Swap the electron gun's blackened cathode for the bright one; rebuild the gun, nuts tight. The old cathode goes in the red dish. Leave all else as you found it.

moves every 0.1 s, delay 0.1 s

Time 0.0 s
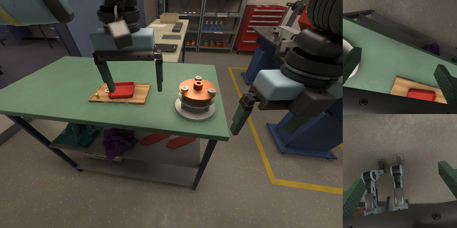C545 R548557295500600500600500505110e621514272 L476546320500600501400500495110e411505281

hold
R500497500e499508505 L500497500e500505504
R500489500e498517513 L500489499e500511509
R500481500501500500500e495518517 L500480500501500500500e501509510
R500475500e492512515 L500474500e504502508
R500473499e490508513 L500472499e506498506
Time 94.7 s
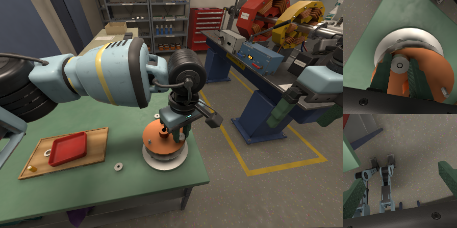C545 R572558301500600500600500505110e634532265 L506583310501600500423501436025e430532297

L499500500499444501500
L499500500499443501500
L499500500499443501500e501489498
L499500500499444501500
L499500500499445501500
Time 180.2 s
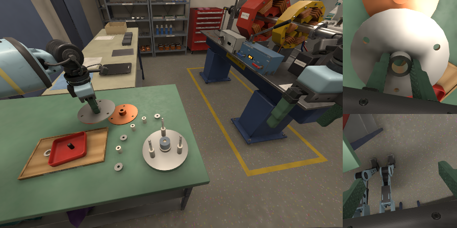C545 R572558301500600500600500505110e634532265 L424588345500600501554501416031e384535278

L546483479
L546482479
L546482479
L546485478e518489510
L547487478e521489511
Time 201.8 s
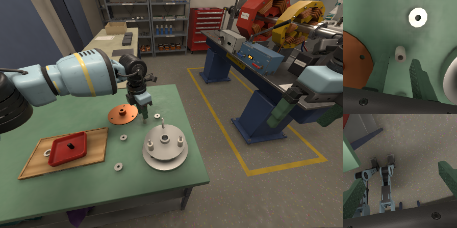C545 R572557301500600500600500505110e634532265 L467599350500600500564501423032e414538295

hold
L500507500
L500515500
L500518499
L500516500
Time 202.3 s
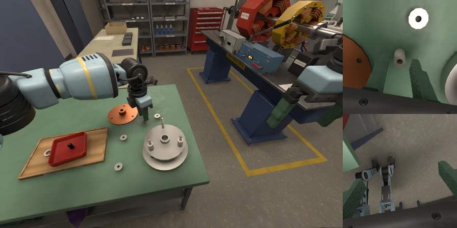C545 R572557301500600500600500505110e634532265 L467604350500600500564500423032e414539295

L500510500
hold
hold
L500499500500500500468
hold
L500500500
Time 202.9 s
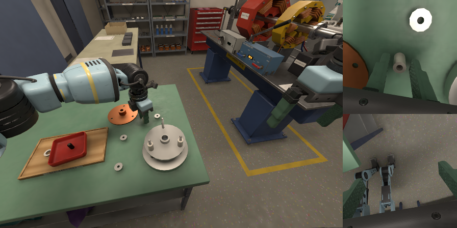C545 R572557301500600500600500505110e634532265 L467607350500600500564501423017e414542295

hold
hold
hold
L500493500
L500484500
L499469500
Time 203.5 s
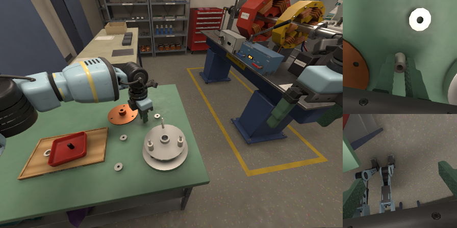C545 R572558301500600500600500505110e634532265 L467605350500600500564501423016e414541295

L499459500
L501452500
L504452497
L512455490
L519462482
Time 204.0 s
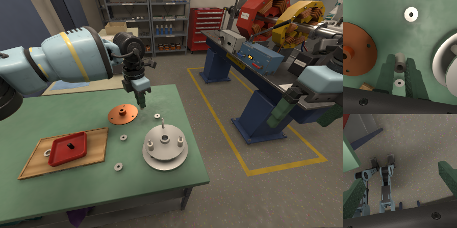C545 R572557301500600500600500505110e634532265 L468582349500600501564501423016e414531294

L528474473
L533485468e509486500
L535491467e512487499
L532493470
L524496477
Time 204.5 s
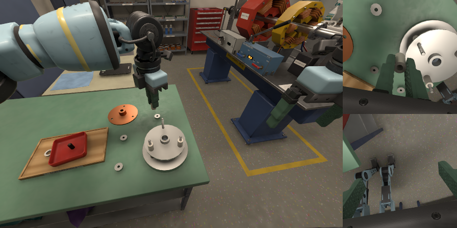C545 R572558301500600500600500505110e634532265 L484571334500600501564501423016e418522293

L516496486
L508499493
hold
hold
L499500500
hold
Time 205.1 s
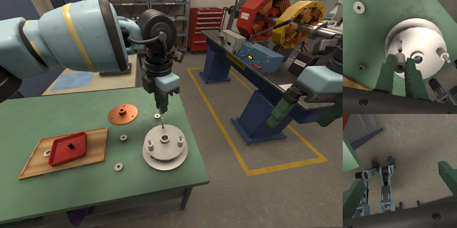C545 R572558301500600500600500505110e634532265 L490570328500600501564500423016e422520293

L500504500
L500508500
L500510500
L500510500
L501510500
L500509500
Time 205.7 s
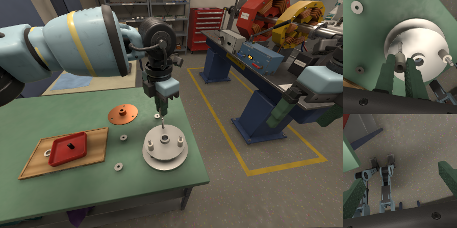C545 R572558301500600500600500505110e634532265 L490574328500600500564500423016e422522294

L500509500
L500509500
hold
hold
L500500500
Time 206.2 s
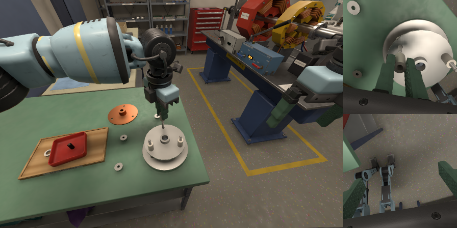C545 R572558301500600500600500505110e634532265 L490579328500600500564500423016e421525294

hold
L500501500
L500508500
L500516500
L500523500
L500525500
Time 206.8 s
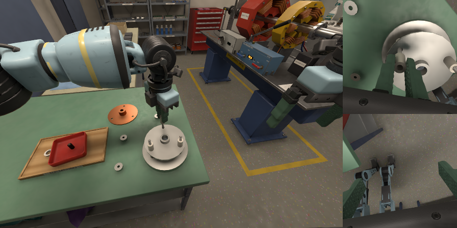C545 R572558301500600500600500505110e634532265 L490585328500600500564501423016e421528295

L500518500
L500509500500500500516
L500503500
hold
L500500500
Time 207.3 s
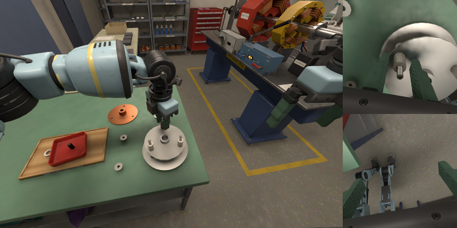C545 R572558301500600500600500505110e634532265 L490590329500600500564501423032e421530296

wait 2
L500492500
L500484500500501500500
L499474501
L495471503500502500500
L484479511
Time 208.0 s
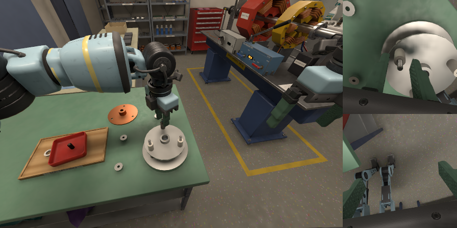C545 R572558301500600500600500505110e634532265 L490584328500600500563501423032e421528295

L472493519500502500516
L464502525500502500500
L459506528500502500500
L458512528500502500500e481508496
L459517527500502500500e483509496
